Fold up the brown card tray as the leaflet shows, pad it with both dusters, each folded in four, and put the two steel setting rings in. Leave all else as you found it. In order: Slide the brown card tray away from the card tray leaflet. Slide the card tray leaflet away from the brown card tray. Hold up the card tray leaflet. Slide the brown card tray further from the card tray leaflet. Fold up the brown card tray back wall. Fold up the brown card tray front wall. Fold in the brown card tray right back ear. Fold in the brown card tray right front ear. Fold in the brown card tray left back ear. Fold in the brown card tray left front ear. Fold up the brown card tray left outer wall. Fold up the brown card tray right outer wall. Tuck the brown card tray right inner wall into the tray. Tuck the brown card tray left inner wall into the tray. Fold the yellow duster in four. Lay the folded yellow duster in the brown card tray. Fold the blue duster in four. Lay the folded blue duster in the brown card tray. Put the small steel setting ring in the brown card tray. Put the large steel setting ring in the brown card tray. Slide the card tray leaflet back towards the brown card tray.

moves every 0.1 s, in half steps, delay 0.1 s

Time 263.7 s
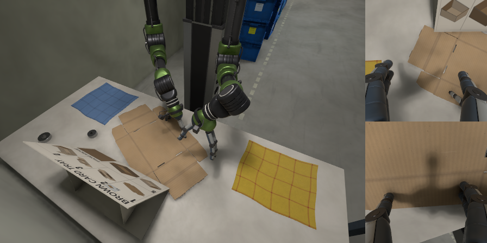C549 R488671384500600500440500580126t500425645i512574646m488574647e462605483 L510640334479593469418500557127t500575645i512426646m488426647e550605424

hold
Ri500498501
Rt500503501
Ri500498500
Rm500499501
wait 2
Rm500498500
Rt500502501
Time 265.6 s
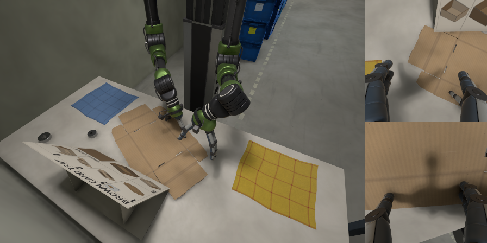C549 R488671384500600500440500580126t500425645i512574647m488574646e462605483 L510640334479593469418500557127t500575645i512426646m488426647e550605424

hold
hold
hold
Rm500498501
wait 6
Ri500498501
hold
Rt500503502
hold
hold
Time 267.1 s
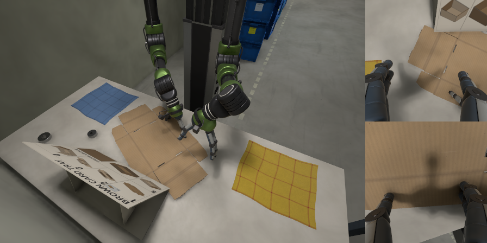C549 R488671384500600500440500580126t500425646i512574647m488574647e462605483 L510640334479593469418500557127t500575645i512426646m488426647e550605424

hold
hold
Rt500502501
hold
Rt500502500
hold
Ri500498500
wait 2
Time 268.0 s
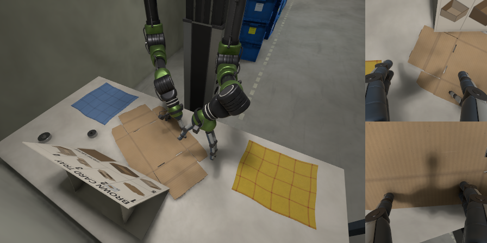C549 R488671384500600500440500580126t500425645i512574646m488574647e462605483 L510640334479593469418500557127t500575645i512426646m488426647e550605424

Rt500503501i500498501
R499508504
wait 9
Ri500498502
Rt500502502
hold
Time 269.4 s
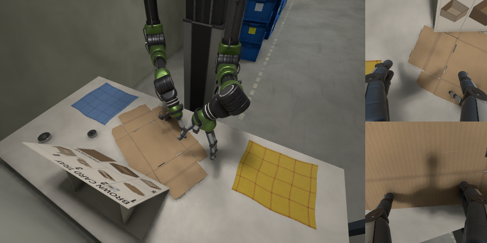C549 R488671384500600500440500580126t500425645i512574647m488574647e462605482 L510640334479593469418500557127t500575645i512426646m488426647e550605424

Ri500497501
hold
hold
Ri500498500
Rt500503500
hold
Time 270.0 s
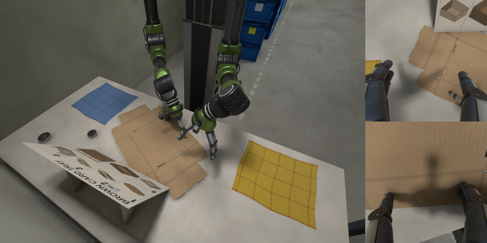C549 R488671384500600500440500580126t500425646i512574647m488574647e462605483 L510640334479593469418500557127t500575645i512426646m488426647e550605424

hold
hold
hold
hold
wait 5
Rt500502502
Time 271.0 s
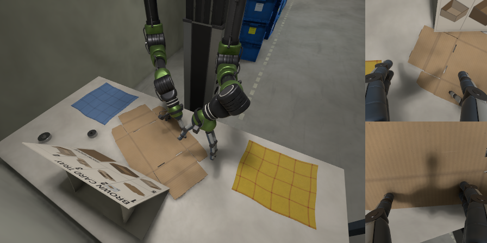C549 R488671384500600500440499580126t500425645i512574646m488574647e462605482 L510640334479593469418500557127t500575645i512426646m488426647e550605424

hold
hold
hold
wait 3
Ri500498502
Rt500503500
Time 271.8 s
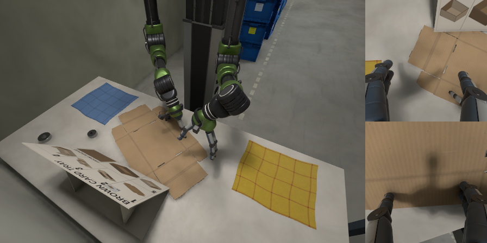C549 R488671384500600500440500580126t500425646i512574646m488574647e462605483 L510640334479593469418500557127t500575645i512426646m488426647e550605424

hold
Ri500497501
hold
Rt500502501i500497500
hold
hold
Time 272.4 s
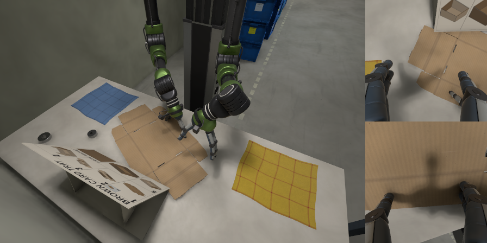C549 R488671384499600500440499580126t500425645i512574647m488574647e462605482 L510640334479593469418500557127t500575645i512426646m488426647e550605424

hold
hold
hold
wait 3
Rt500503502
hold
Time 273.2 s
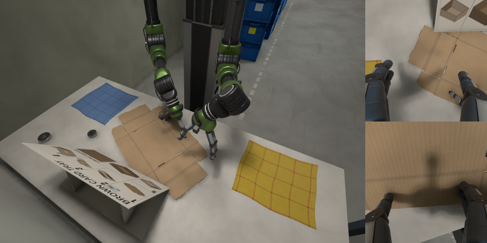C549 R488671384500600500440499580126t500425645i512574646m488574647e462605482 L510640334479593469418500557127t500575645i512426646m488426647e550605424

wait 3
Ri500498502
hold
hold
Ri500497501
hold
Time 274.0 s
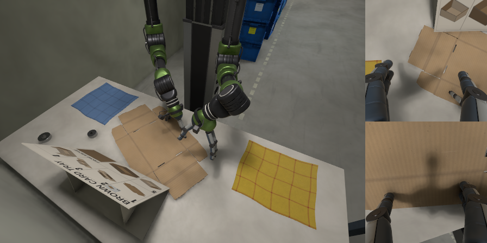C549 R488671384500600500440500580126t500425646i512574647m488574647e462605482 L510640334479593469418500557127t500575645i512426646m488426647e550605424

hold
Rt500502501
hold
hold
Rt500502500i500497500
hold
hold
Rt500503501i500498501
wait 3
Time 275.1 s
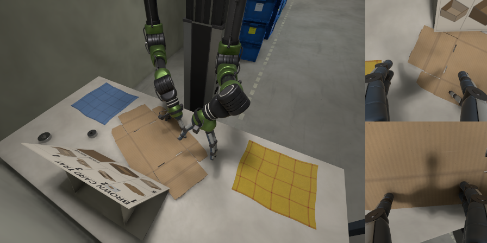C549 R488671384500600500440499580126t500425645i512574646m488574647e462605482 L510640334479593469418500557127t500575645i512426646m488426647e550605424

hold
hold
hold
hold
Rt500503502
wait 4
Rm500497501
hold
Rt500503501
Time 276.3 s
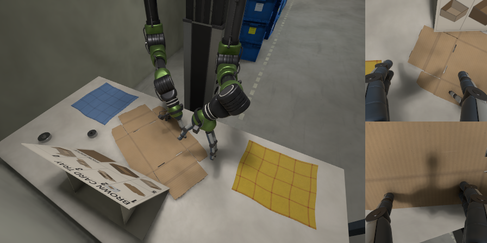C549 R488671384500600500440500580126t500425646i512574646m488574647e462605483 L510640334479593469418500557127t500575645i512426646m488426647e550605424

Ri500498502
hold
hold
Ri500498501
Rm500498501
Ri500498500
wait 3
